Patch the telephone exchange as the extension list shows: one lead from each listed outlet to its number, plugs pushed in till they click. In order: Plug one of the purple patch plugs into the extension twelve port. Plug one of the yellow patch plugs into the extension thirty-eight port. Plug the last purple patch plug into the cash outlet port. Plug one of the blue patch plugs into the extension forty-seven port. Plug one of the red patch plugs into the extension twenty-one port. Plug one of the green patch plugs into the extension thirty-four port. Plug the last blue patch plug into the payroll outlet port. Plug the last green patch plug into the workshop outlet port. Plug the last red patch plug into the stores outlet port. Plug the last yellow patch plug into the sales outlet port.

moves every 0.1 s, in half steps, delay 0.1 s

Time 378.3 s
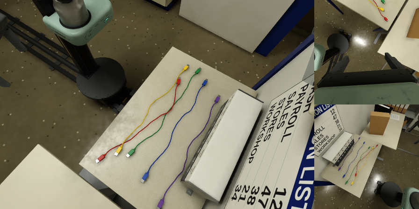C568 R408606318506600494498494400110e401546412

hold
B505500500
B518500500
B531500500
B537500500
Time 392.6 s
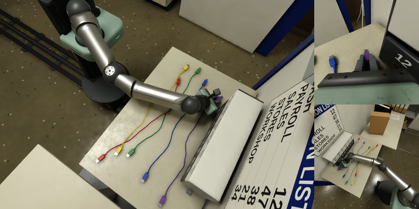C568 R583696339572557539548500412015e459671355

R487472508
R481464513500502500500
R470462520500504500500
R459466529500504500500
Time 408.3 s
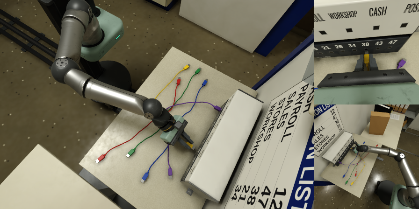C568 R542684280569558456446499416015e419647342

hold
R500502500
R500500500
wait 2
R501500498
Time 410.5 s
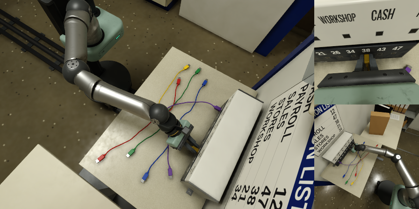C568 R548685276568558456447499415015e428650343

R504500498
R502500501
R499498502
hold
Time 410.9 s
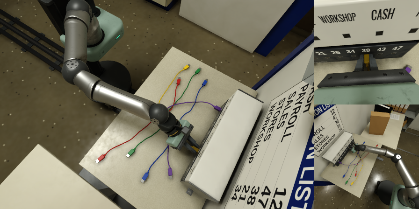C568 R548685276569558456447499415015e427650343

R499498502
hold
hold
R498498503500500500511
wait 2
R498502499
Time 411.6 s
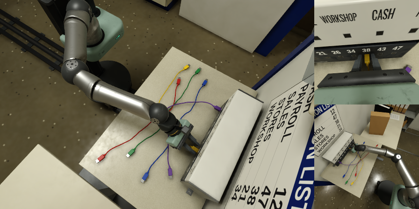C568 R548685277569557456447499415026e427649343

R498498499
R495492504e494502498
R489484504500502500500
R480476503500506500500
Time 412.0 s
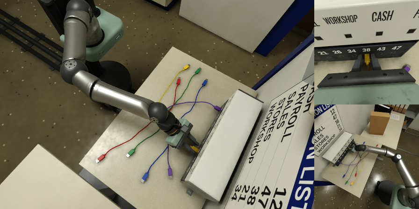C568 R547684277569557456446499416026e426650343

R474474501500510500503
R472478494500516500500
R470488483501524498500
R472500477501530498500
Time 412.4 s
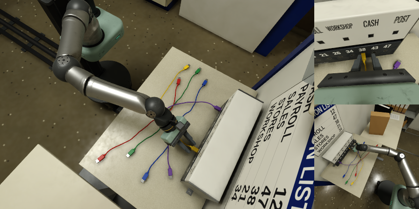C568 R541678276564557449438499422029e421644343

R471508469498534499504
R472510467498536499500
R470512466498538499503e519504501
R470510466498538499500e524508501
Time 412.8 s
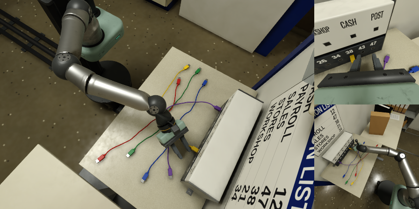C568 R535680269549556434420500440036e422642344

R469512467498538499500
R469512467498538499500
R470512470500536500504
R473510473500534500500
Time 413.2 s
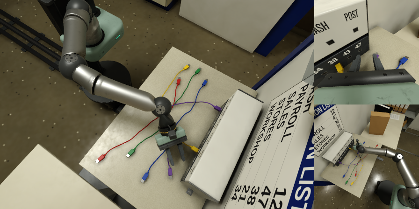C568 R528683262529555422406501466040e427643344

R475508477497530500500
R481508481497524500500
R485504487500518500500
R492504491500512500500
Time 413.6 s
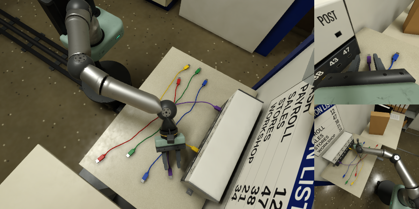C568 R523685257512554417401500486040e434644345

R494502495
R498502499500502500500
hold
hold
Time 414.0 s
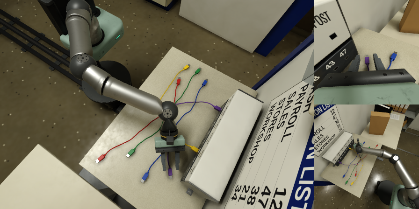C568 R522685256509554416400501490040e436645346

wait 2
R501506498500500500497
R502514494500500500489
R503526490
R501534488499500502496
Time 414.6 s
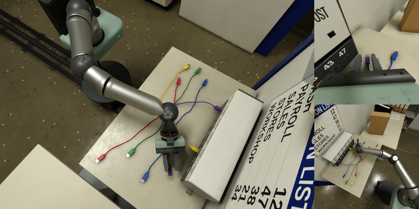C568 R522687256508554416400501490029e437646346

R500538490
R499534492
R501526496
R502514501
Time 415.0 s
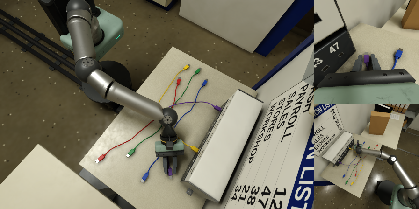C568 R522695253508554416400500490025e439650346

hold
hold
R500502500502500501475
hold
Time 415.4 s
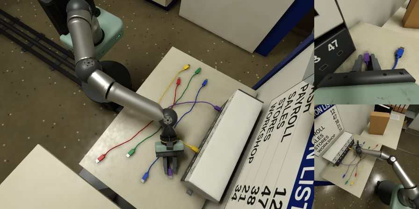C568 R522696254508554416400500490025e439651346

R500502500500500500500
hold
hold
hold
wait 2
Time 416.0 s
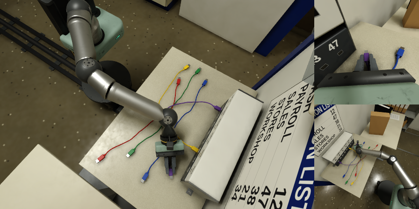C568 R523696254508554416401500490015e439651346

R496494499500498500500
R493486502500496500500
R492470507500490500500e469484492
R492458511500486500500e457478491
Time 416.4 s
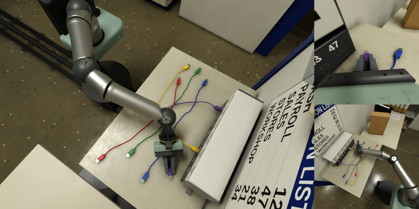C568 R522694254510554417401500487015e437650345

R494450518502480501500
R499446524502474501500
R507444528501470498500
R515448531501468498500
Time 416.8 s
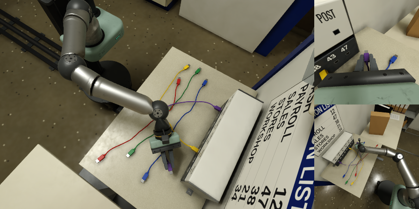C568 R521683259524555420404499471015e427643344

R520450534502466501500
R520450537502464501500
R520450537501464498500
R523452537501464498500e470490500
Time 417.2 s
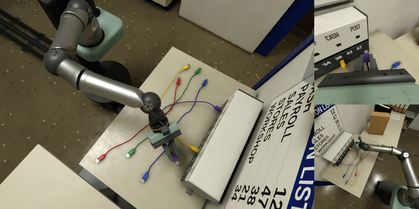C568 R525671267544555429415500447015e417637344

R524458535502466501500
R523464529500468500500
R525474521500470500500
R526486512500474500500
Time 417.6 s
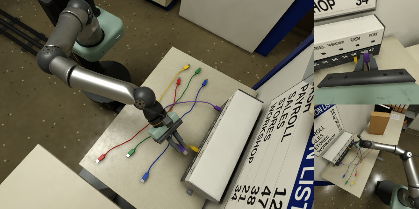C568 R530662274560555443431500427015e413634345

R530500507500478500500
R527510500500484500500
R522514494500490500500
R517516490500492500500
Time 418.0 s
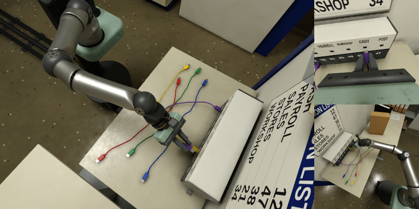C568 R536663274568556452443500418015e416638344

R513512492
R508508496
hold
hold
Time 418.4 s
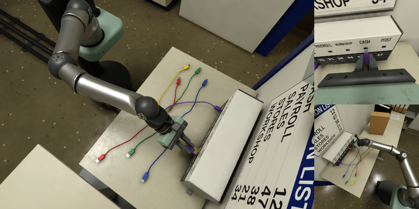C568 R539665273569556454445500417015e419641343

R500500500500498500500
hold
hold
hold
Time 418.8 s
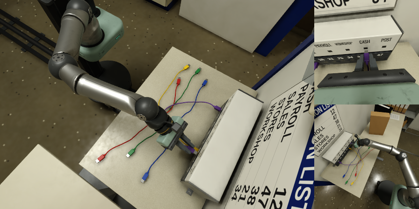C568 R539665273570556455446500416015e419642343

R503500500
R506500499500502500500
R508500499
R508498496
R506500495
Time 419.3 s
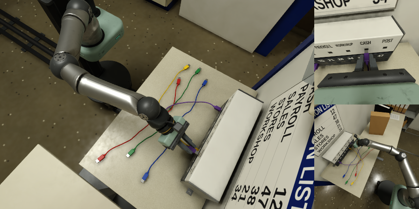C568 R540665273569556454445500416015e420641343

R506500495
R509500494
R509500494
R508498496
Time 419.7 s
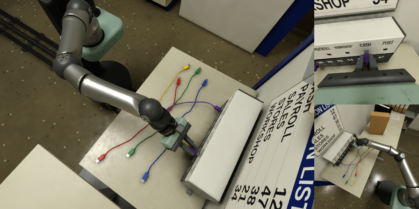C568 R542665271569556454445500417015e423642344

R509500494
R512500494
R512498494
R513500492
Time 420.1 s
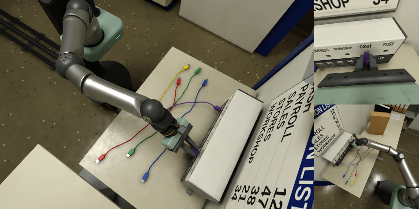C568 R543665271569556454445500417015e425642344

R514500491
R514500491
hold
R509500494500502497500
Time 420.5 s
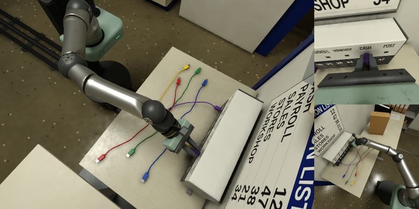C568 R544665270569557455445500416015e427643344

R505500496
R503500500
R500500500
R499500502
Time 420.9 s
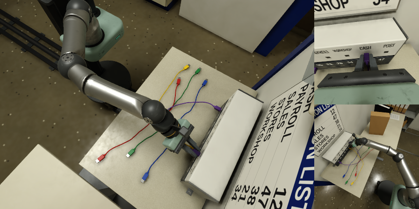C568 R544665270569556454445500417015e427642344

hold
hold
hold
R499498502500500500511
hold
